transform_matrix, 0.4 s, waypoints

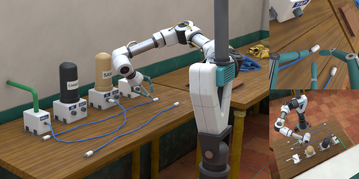R 542 -392 55, -11 -71 -69, -91 -20 36, 30, tips 0 -21 199, 18 10 199, -19 10 200. Camera -509 1387 758, 51 -80 -31, -84 -54 0
matrix: 0.398 -0.911 -0.113 0.542 -0.672 -0.205 -0.712 -0.392 0.625 0.359 -0.693 0.055; gripper: 0.030; thumb: 0.000 -0.021 0.199; index: 0.018 0.010 0.199; middle: -0.019 0.010 0.200

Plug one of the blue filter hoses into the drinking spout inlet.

matrix: 0.372 -0.916 -0.150 0.535 -0.691 -0.165 -0.704 -0.436 0.620 0.365 -0.694 0.025; middle: -0.018 0.010 0.200
